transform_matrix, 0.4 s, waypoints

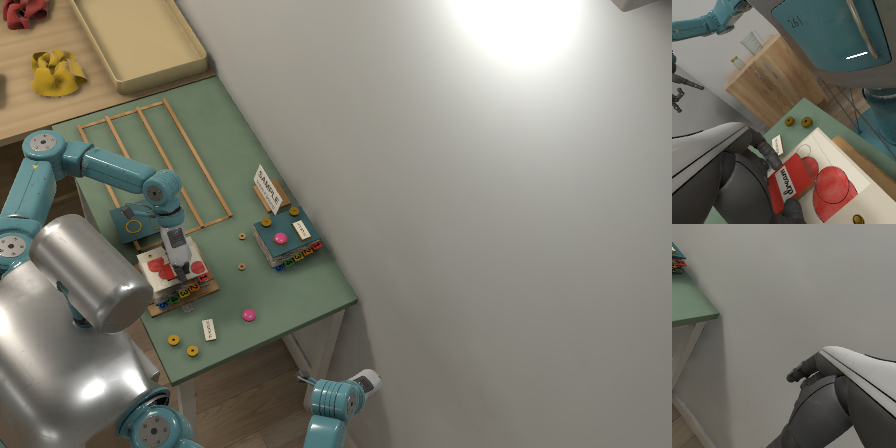R 468 -413 175, 0 0 -100, 100 -9 0, 72, tips 15 -12 123, 16 106 124, 6 44 74. L 414 118 75, -1 2 -100, 27 96 1, 23, tips 17 -21 107, 17 -73 108, 6 -44 63. Base. Camera -103 -664 1665, 47 33 -82, 70 -70 12
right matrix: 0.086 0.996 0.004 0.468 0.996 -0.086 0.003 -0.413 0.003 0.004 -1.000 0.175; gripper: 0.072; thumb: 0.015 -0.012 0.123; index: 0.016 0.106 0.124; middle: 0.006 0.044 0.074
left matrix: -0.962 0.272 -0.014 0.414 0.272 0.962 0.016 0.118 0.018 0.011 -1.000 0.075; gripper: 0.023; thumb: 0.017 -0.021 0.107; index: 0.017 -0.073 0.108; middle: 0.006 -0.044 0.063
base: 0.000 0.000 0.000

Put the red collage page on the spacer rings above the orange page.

right gripper: 0.071
left matrix: -0.962 0.272 -0.014 0.414 0.272 0.962 0.016 0.118 0.017 0.012 -1.000 0.061; gripper: 0.008; thumb: 0.017 -0.032 0.103; index: 0.019 -0.061 0.104
